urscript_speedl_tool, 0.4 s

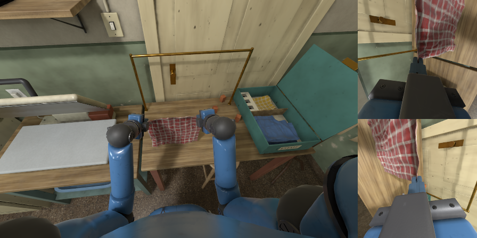R 101 525 413, -19 66 72, -17 -75 64, 2. L -160 525 388, 10 66 74, -9 75 -66, 2. Base. Head -6 53. Camera 829, 0 79 61, 100 0 0

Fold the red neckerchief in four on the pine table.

speedl(in_tool([-0.009, -0.003, 0.064, 0.17, -0.02, 0.01]), a=5) # right
rq_move(255) # right
speedl(in_tool([-0.010, 0.003, 0.064, -0.15, -0.01, -0.01]), a=5) # left
rq_move(255) # left
set_base([0.000, 0.000, 0.000])
set_head([0.00, 0.00])
